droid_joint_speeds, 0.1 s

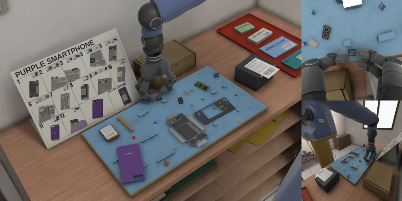R joints 97 20 -115 91 -67 5 90, 806 -54 34, 0 -1 -100, 34 94 -1, 25, tips 0 -25 159, 15 23 160, -15 23 160. Torso joints 703. Camera -46 645 1034, 58 -45 -68, -67 -74 -8

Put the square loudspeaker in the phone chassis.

[-0.04, -0.01, -0.01, -0.02, 0.02, -0.03, -0.01, 0.83, 0.000, 0.000, 0.000, 0.000, 0.000, 0.000, 0.000, 0.000, 0.000, 0.000]
